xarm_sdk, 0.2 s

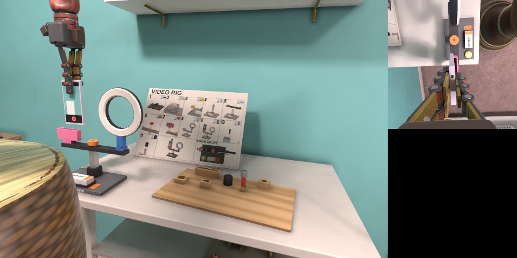R 506 185 1083, 0 -2 -100, -100 4 0, 8. Camera -148 -388 1142, 94 27 -22, 28 -96 3
arm.set_servo_cartesian([506.0, 185.2, 1083.2, -179.8, -0.9, -92.0])
arm.set_gripper_position(51)

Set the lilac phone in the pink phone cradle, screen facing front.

arm.set_servo_cartesian([498.0, 203.3, 1078.3, -180.1, -0.4, -92.1])
arm.set_gripper_position(0)
